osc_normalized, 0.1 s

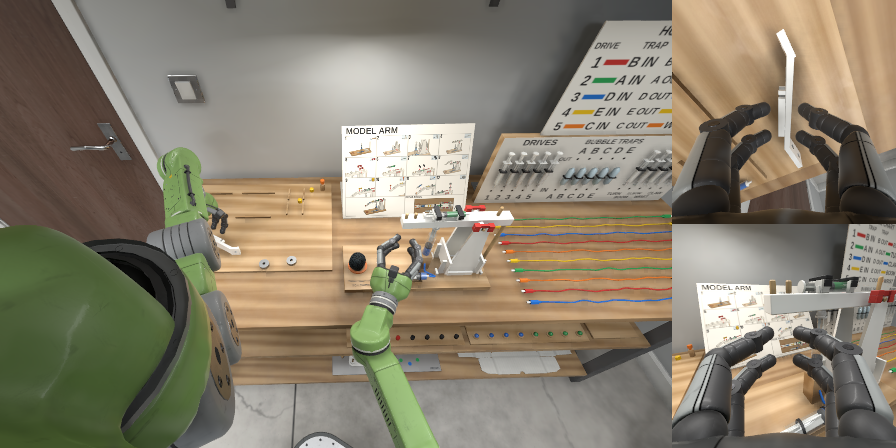R 583 111 164, 99 10 9, 10 -100 2, 20, tips 19 -18 147, 18 18 147, -18 18 146, -18 -18 146. L 431 651 59, 0 -1 -100, -100 1 0, 30, tips 19 23 146, 18 -23 146, -18 -23 146, -18 23 147. Base. Head 29 49. Camera 101 41 766, 58 32 -75, 48 -88 0

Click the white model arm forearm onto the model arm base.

[0.000, 0.000, 0.000, 0.000, 0.000, 0.000, 0.68, 0.000, 0.000, 0.000, 0.000, 0.000, 0.000, 0.000, 0.000, 0.000, 0.000, 0.000, 0.000, 0.000, 0.000, -0.033, 0.000, 0.000, 0.000, 0.53, 0.000, 0.000, 0.000, 0.000, 0.000, 0.000, 0.000, 0.000, 0.000, 0.000, 0.000, 0.000, 0.000, 0.000, 0.000, 0.000, 0.000]
